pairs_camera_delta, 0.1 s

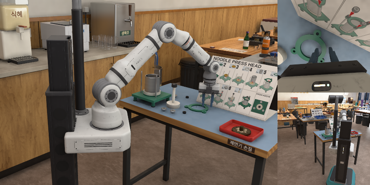R 390 68 1802, -3 95 32, 98 9 -18, 34. Base. Camera 656, 3 -95 -32

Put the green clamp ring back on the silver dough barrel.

position x=+0 y=+13 z=+4 rotation rx=+0.0 ry=-0.5 rz=-0.1 grip=-34 | base forward=+0 left=+0 turn_left=+0.0
